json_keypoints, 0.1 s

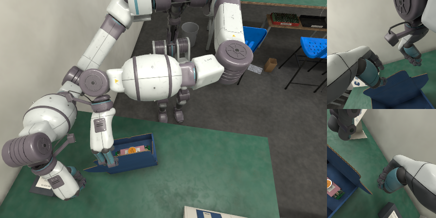R 757 -512 240, -23 -6 -97, 94 24 -24, 0, tips 21 49 152, 30 64 155, 6 63 154. L 707 -365 343, 22 2 -98, -98 -4 -22, 29, tips 21 -33 154, 30 -83 154, 5 -83 155. Base. Camera 897 -195 930, -50 6 -86, 15 99 -2
{"right": {"points": [785.4, -505.2, 356.0, 747.9, -514.6, 241.9, 766.8, -509.8, 237.1], "thumb": [20.9, 49.4, 152.4], "index": [30.5, 64.3, 154.7], "middle": [6.3, 62.7, 154.0]}, "left": {"points": [680.6, -367.3, 460.1, 682.5, -366.0, 337.6, 730.6, -364.2, 348.3], "thumb": [21.4, -33.0, 153.6], "index": [29.6, -82.7, 154.3], "middle": [5.4, -82.8, 154.6]}, "base": [0.0, 0.0, 0.000]}

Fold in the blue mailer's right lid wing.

{"right": {"points": [783.8, -504.1, 341.0, 746.2, -513.6, 227.0, 765.2, -508.7, 222.1], "thumb": [21.2, 51.9, 152.5], "index": [30.3, 62.3, 154.0], "middle": [6.3, 62.9, 154.1]}, "left": {"points": [680.1, -368.2, 446.1, 683.8, -366.7, 324.0, 728.2, -365.1, 333.9], "thumb": [21.4, -37.0, 153.6], "index": [29.6, -79.7, 154.3], "middle": [5.4, -79.8, 154.6]}, "base": [-0.1, 0.1, 0.000]}
